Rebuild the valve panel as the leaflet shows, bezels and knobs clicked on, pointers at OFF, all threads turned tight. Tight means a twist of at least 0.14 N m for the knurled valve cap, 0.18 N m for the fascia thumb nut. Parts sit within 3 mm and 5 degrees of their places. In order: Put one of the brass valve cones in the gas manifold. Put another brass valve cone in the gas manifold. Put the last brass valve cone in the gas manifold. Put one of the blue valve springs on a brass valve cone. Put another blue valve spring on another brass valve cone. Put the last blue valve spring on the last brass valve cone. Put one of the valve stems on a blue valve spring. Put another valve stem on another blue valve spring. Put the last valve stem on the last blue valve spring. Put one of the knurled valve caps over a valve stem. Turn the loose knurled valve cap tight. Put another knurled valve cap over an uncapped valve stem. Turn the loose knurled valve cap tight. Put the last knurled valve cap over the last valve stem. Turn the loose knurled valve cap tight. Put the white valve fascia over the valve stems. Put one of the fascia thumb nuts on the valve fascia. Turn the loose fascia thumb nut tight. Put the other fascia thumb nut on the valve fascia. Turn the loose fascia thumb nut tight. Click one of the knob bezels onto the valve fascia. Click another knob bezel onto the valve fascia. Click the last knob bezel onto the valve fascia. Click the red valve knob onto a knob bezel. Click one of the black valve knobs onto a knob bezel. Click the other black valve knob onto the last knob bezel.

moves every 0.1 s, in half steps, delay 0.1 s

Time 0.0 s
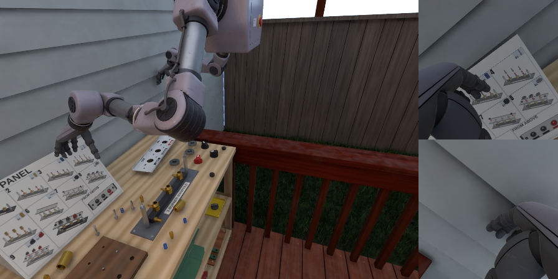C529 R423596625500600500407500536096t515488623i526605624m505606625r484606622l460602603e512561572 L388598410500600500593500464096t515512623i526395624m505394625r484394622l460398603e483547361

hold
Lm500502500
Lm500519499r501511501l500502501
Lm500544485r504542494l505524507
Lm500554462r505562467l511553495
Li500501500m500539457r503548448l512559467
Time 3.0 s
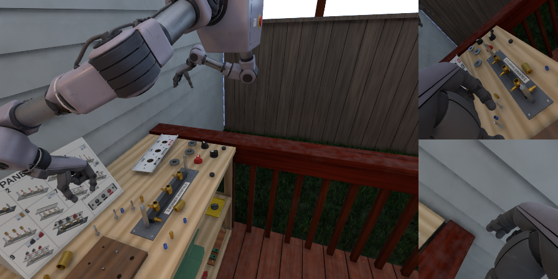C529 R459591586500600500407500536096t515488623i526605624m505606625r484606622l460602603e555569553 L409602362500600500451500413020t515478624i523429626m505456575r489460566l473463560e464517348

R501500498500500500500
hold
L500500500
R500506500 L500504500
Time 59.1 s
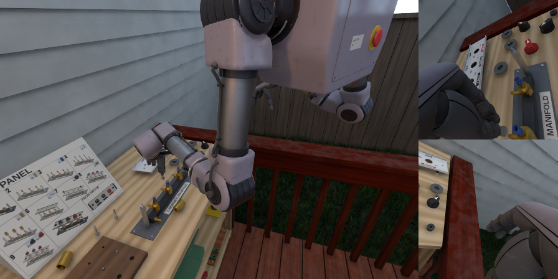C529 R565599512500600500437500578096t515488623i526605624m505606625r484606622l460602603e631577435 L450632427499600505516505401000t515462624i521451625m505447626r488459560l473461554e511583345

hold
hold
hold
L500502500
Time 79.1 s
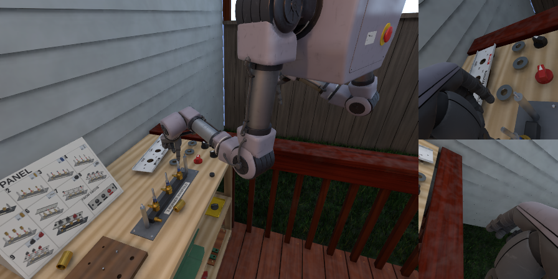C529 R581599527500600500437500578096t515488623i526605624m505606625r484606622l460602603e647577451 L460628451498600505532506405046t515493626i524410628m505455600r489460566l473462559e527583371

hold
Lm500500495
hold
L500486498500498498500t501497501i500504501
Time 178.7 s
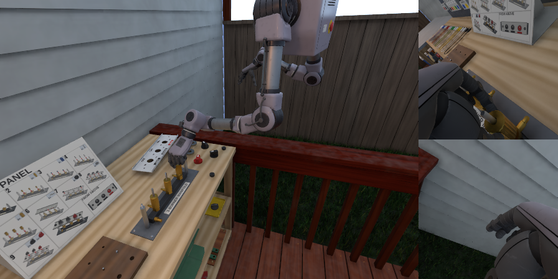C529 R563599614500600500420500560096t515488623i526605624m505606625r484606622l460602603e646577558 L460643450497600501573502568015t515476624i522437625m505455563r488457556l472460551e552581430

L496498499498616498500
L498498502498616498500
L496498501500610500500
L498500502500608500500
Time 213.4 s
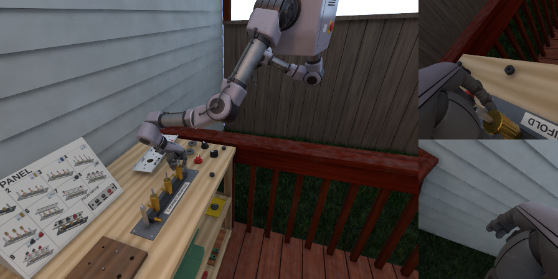C529 R563599614500600500420500560096t515488623i526605624m505606625r484606622l460602603e646577558 L460646452500600499420500440019t515478624i522433625m505456563r488458556l472460551e510568425

L500500500500484500500t500502500m500502507
L498500500500466500500t500499500m500501507r500501505l500501505
L496500497500434502500m500500506r500501505l500501504
L496500497500406502500m500499504r500501505l500501504
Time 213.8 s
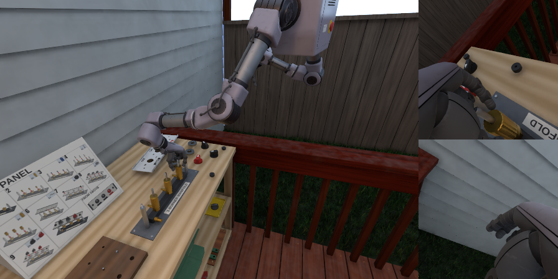C529 R563599615500600500420500560096t515488623i526605624m505606625r484606622l460602603e646577558 L459646452500600499437499423021t515479624i523428625m505457572r489460563l473462557e513567419

L499500494500388502500
L499500496502386502500
L500500498502386502500
L501500496502390502500
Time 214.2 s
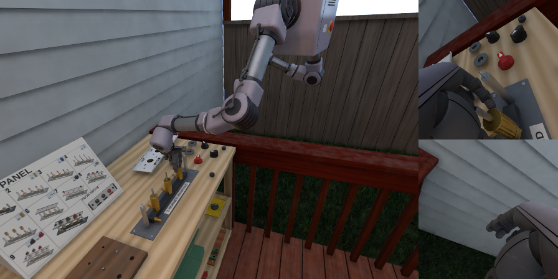C529 R563599614500600500420500560096t515488623i526605624m505606625r484606622l460602603e646577558 L459646451500600498501498400021t515479624i523428625m505456574r489460566l473462559e522563404

L500500498502398502500
L500500498501400504500
L502500500501402504500
L504500501501402504500
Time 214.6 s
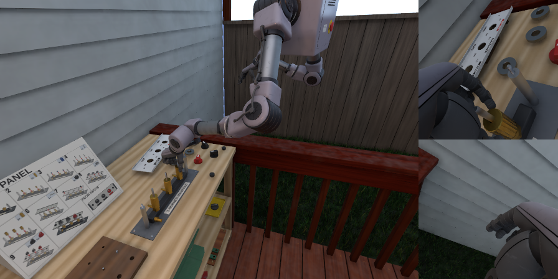C529 R563599614500600500420500560096t515488623i526605624m505606625r484606622l460602603e646577558 L459646450501600499573498431021t515479624i523428625m505456574r489460566l473462559e542566399

L502500500499402504500
L502500498497398504500
L502500498497396504500
L502498500499430504500
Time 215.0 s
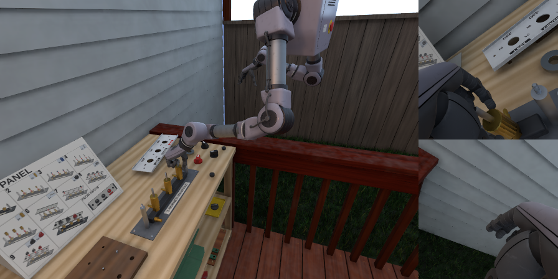C529 R563599614500600500420500560096t515488623i526605624m505606625r484606622l460602603e646577557 L460646450501600500600499495021t515479624i523428625m505456574r489460566l473462559e553575412

L500498500500470502500
hold
hold
hold
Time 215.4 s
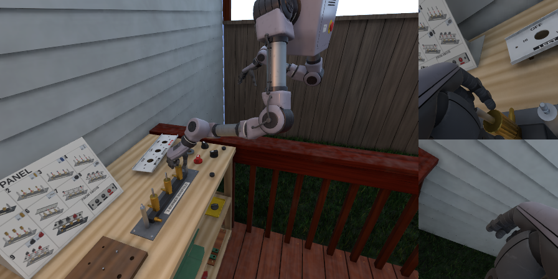C529 R563599614500600500420500560096t515488623i526605624m505606625r484606622l460602603e646577557 L460646450500600500600500508021t515479624i523428625m505456574r489460566l473462559e554576415

L500502500498502500500t500496500i500503500
hold
L500500502500502500500i500503500
Lt500502500i500503500
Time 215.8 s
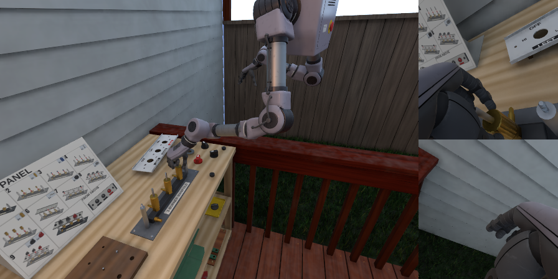C529 R563599614500600500420500560096t515488623i526605624m505606625r484606622l460602603e646577557 L460646450500600499600500507017t515476624i522431625m505456574r489460566l473462559e554576415

L500500500500502500500i500503500
L500500500500504500500i499503500
L500500500500506500500i499503500
L500500500500508500500t501495499i500504499
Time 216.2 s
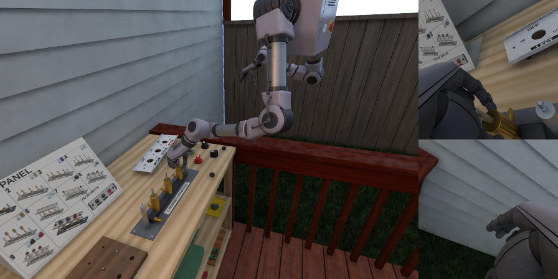C529 R563599614500600500420500560096t515488623i526605624m505606625r484606622l460602603e646577558 L460646450500600499600500504018t515478624i522434625m505456574r489460566l473462559e554576414

L500500500500512500500t502483496i499515495m500500498r500500498l500500498
L500500500500522500500t503473492i498524490m500500497r500500497
L498500500500532500500t502476493m500500497r500500497l500500497
L498500500500538500500t502476493i498524491m500500497r500500497
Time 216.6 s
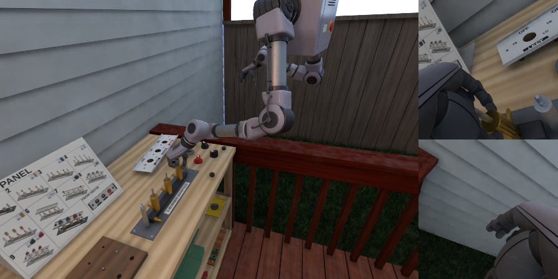C529 R563599615500600500420500560096t515488623i526605624m505606625r484606622l460602603e646577558 L460646450500600499600500490013t514474623i522436625m505456571r489460563l473462557e553574411

L498498498500540500500t503473491i498526489m500500497r500500497l500500498
L498500498500540500500t504471490i498526488m500500497r500500497l500500498
L498500498500540500500t505471490m500500497r500499497l500500498
L498500498500540498500m500500497r500499497l500499498
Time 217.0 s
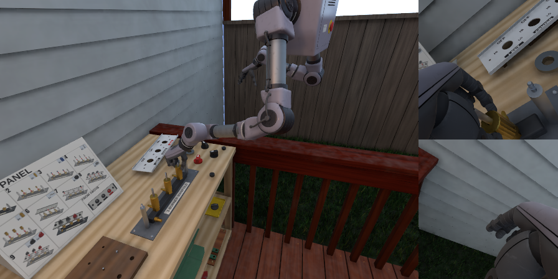C529 R563599615500600500420500560096t515488623i526605624m505606625r484606622l460602603e646577558 L459646451500600499594500467012t513474624i522437625m505456568r489460560l473462555e551572407

L496500499500540498500
L496500499500540500500m500500497r500499498l500499498
L496498499500540500500
L496500499500540500500
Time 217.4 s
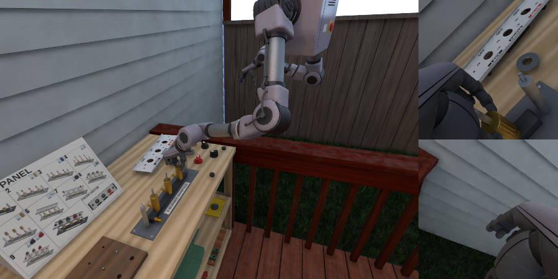C529 R563599614500600500420500560096t515488623i526605624m505606625r484606622l460602603e646577558 L459646451500600499579500439012t513474624i522437625m505456564r488458556l473461552e545568401

L496500499500538500500m500499499r500499499l500499499
L496500499500530500500
L496500499500520500500
L496500499500514500500
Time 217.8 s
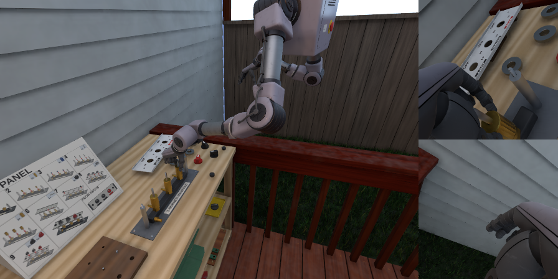C529 R563599614500600500420500560096t515488623i526605624m505606625r484606622l460602603e646577558 L459646451500600499564500424013t514474624i522437625m505455563r488457556l472460551e540565398

L496500499500514500500
L496500499500514500500
L496500499500516500500t506471489
L496500499500524500500
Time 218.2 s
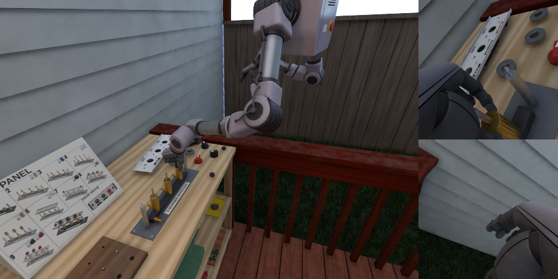C529 R563599614500600500420500560096t515488623i526605624m505606625r484606622l460602603e646577557 L459646451500600499558500418013t514474624i522437625m505455563r488457556l472460551e538564397

L496500499500534500500
L496498501500538500500
L496498501500538498500
L496500501500540498500
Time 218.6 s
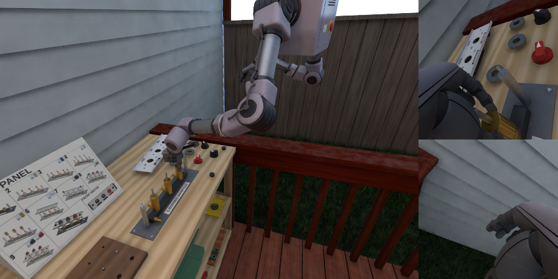C529 R563599614500600500420500560096t515488623i526605624m505606625r484606622l460602603e646577557 L459646451500600499538499407013t515474624i522437625m505455563r488457556l472460551e533562397

L497500504500540500500
L497500504500542500500
L497498504500540500500
L497498504500540500500
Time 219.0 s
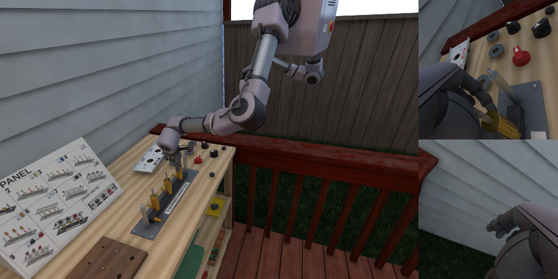C529 R563599614500600500420500560096t515488623i526605624m505606625r484606622l460602603e646577557 L459646451500600499507499400013t515474624i522437625m505455563r488457556l472460551e526562400

L497500504500540500500
L495500503500540498500
L497498504500540498500
L497498504500540500500
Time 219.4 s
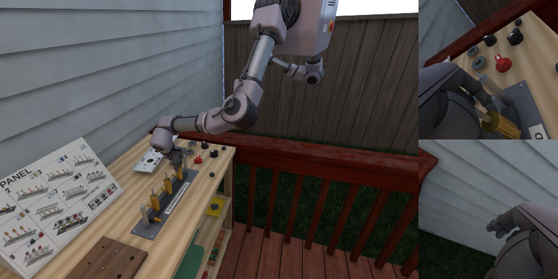C529 R563599614500600500420500560096t515488623i526605624m505606625r484606622l460602603e646577557 L460646451500600499480499402013t515474624i522437625m505455563r488457556l472460551e520564405

L497498506500542500500
L497498506500540500500
L497500506500540500500
L497500506500540500500
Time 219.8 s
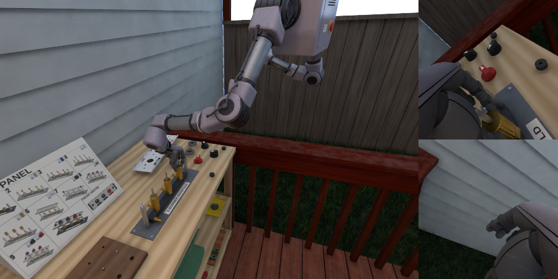C529 R563599614500600500420500560096t515488623i526605624m505606625r484606622l460602603e646577557 L460646451500600499456499410013t516474624i522437625m505455563r488457556l472460551e517565411

L497498504500540498500
L499498506500540498500
L499500504500538500500
L499500504500530500500
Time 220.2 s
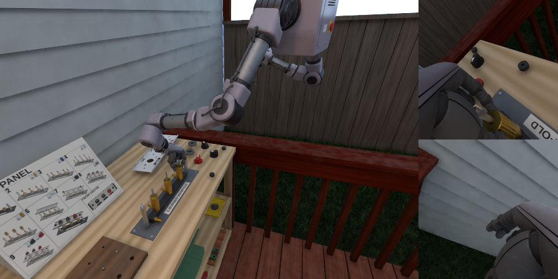C529 R563599614500600500420500560096t515488623i526605624m505606625r484606622l460602603e646577557 L460646452500600500431500427013t518474624i522437625m505455563r488457556l472460551e512567420

L499500504500522500500t501470489
L499498504498516500500
L500500500500500500500
Lt500470489
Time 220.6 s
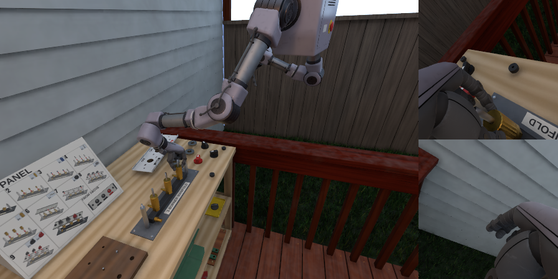C529 R563599614500600500420500560096t515488623i526605624m505606625r484606622l460602603e646577557 L460646452500600500425500434013t518474624i522437625m505455563r488457556l472460551e511568423

hold
hold
hold
L500500502500512500500
L499498504500522500500
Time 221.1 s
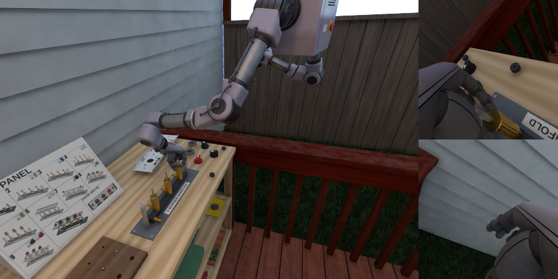C529 R563599614500600500420500560096t515488623i526605624m505606625r484606622l460602603e646577558 L460646452500600500426500433013t516474624i522436625m505455563r488457556l472460551e511568423

L499498504500528500500t500471490i498526489
L499498504500528500500
L500498502500520500500
hold
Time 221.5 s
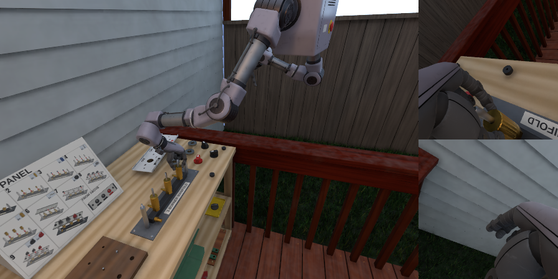C529 R563599614500600500420500560096t515488623i526605624m505606625r484606622l460602603e646577557 L460646452500600500415500447013t516474624i522436625m505455563r488457556l472460551e509569428

hold
L500498502t500478493i498520492
L500496502t500492498i500507498
Lt500501500i500499500
hold
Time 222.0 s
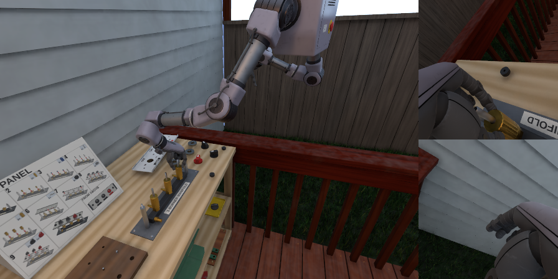C529 R563599614500600500420500560096t515488623i526605624m505606625r484606622l460602603e646577558 L460646452500600500414500448015t517476624i522435625m505455563r488457556l472460551e509569428

Li500499500
Lt500500499
L500498500t500502500i500498500
L500490500t500506500i501493500m500501503r500501503l500501502
L500470500t499508500i501490500m500501507r500501505l500501504
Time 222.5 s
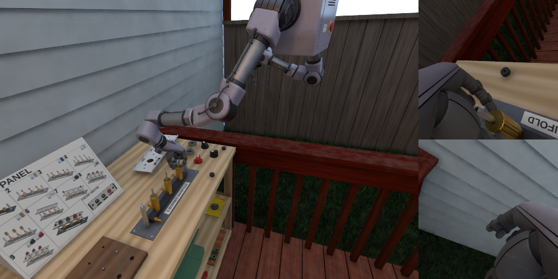C529 R563599614500600500420500560096t515488623i526605624m505606625r484606622l460602603e646577558 L460645452500600500414500449019t516478624i522433625m505455563r488457556l472460551e510569427

L500450498500494500500t499509500i501489500m500502507r500501505l501502505
L500438498500470500500t499510500i501489500m500500506r500501506l500501505
L500438500500448500500t499510500i501489500m500500505r500501505l500501504
L498446512500434498500t500511500i501489500r500501504
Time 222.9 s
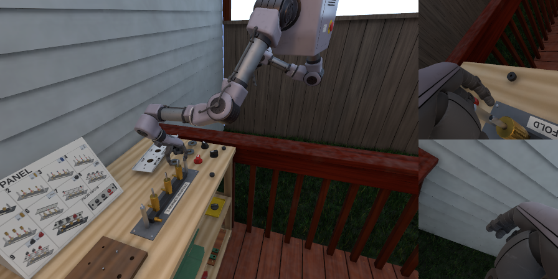C529 R563599615500600500420500560096t515488623i526605624m505606625r484606622l460602603e646577558 L460635452499600499422499438037t515489624i524418625m505457571r489459563l473462557e512564414

L496462528502432498500t500511500i501489500
L492482545502430498500t500511500i501489500
L488498557502430500500t500511500i501490500
L487508567502430500500t500509500i501492500
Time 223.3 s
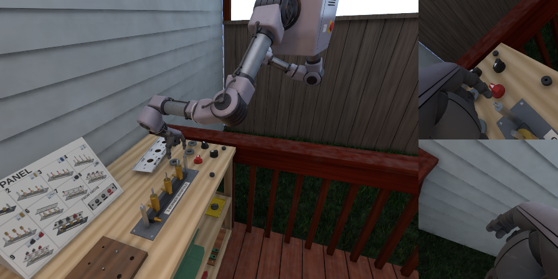C529 R563599614500600500420500560096t515488623i526605624m505606625r484606622l460602603e646577558 L459628457500600499453499412056t515502624i525405626m505457574r489460566l473463559e515560405

L487510567502432500500
L487512567502432502500
L485512567500432502500
L487512567500432502500
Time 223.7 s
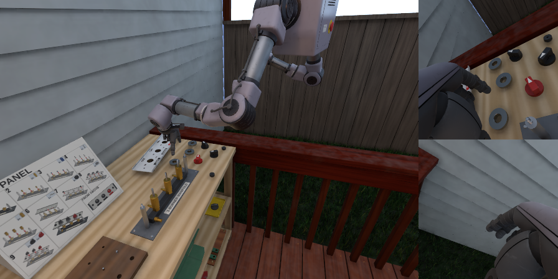C529 R563599614500600500420500560096t515488623i526605624m505606625r484606622l460602603e646577557 L456630472501600500505500400068t515510624i526397625m505457574r489460566l473463559e524568410

L484510569500430502500
L487512567500432502500
L486512569500432502500
L484510569500432502500
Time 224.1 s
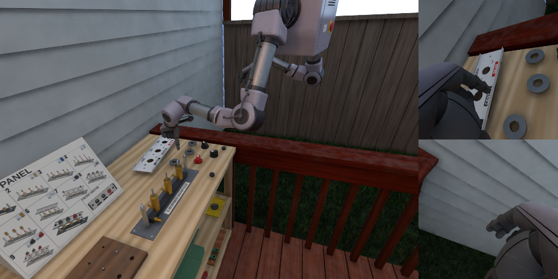C529 R563599614500600500420500560096t515488623i526605624m505606625r484606622l460602603e646577557 L453632485501600500551500414068t515510623i526397625m505457574r489460566l473463559e535579427

L484510569500430502500
L485512567498430502500
L489516565498432502500
L491524551498436502500
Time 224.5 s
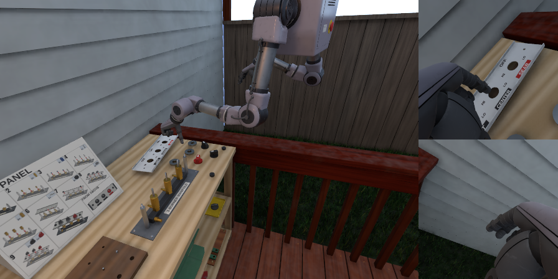C529 R563599614500600500420500560096t515488623i526605624m505606625r484606622l460602603e646577557 L450634499501600501585500447068t515510623i526397625m505457574r489460566l473463559e542583451

L495530534498444502500
L498522516498466502500
L499510508
L500502500500498500500
